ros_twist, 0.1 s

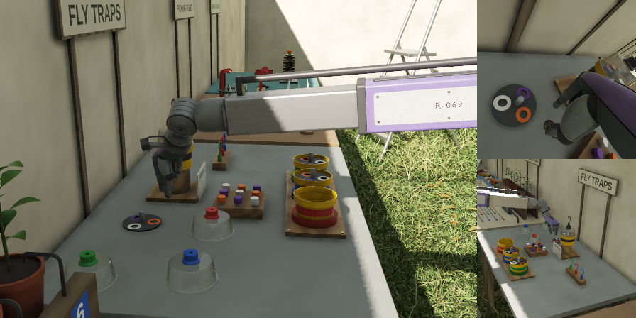R 818 -238 84, -1 0 -100, 50 -87 0, 10, tips 15 27 122, 15 68 123, 6 36 87, -9 32 79, -18 32 70. Base. Camera 598 880 521, 3 -95 -30, -100 -4 0

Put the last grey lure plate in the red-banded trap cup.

twist: {linear: {x: 0.137, y: 0.048, z: -0.067}, angular: {x: -0.01, y: -0.01, z: -0.42}}
gripper: {position: 0.009}
thumb: {thumb_x: 0.000, thumb_y: 0.000, thumb_z: 0.000}
index: {index_x: 0.000, index_y: 0.000, index_z: 0.000}
middle: {middle_x: 0.000, middle_y: 0.000, middle_z: 0.000}
ring: {ring_x: 0.000, ring_y: 0.000, ring_z: 0.000}
little: {little_x: 0.000, little_y: 0.000, little_z: 0.000}
cmd_vel: {linear: {x: 0.000, y: 0.000}, angular: {z: 0.00}}
